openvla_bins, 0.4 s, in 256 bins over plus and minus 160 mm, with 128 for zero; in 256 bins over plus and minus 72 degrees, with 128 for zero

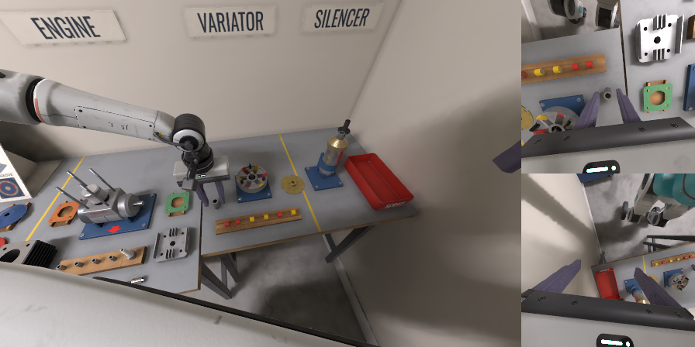R 400 -7 221, 0 65 76, -98 -15 13, 128. L -147 85 551, 0 65 76, -98 14 -12, 40. Base. Head 11 49. Camera 1337, 0 -65 -76

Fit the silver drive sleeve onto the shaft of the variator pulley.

128 128 128 128 128 128 255 128 128 128 128 128 128 22 128 128 128 128 128
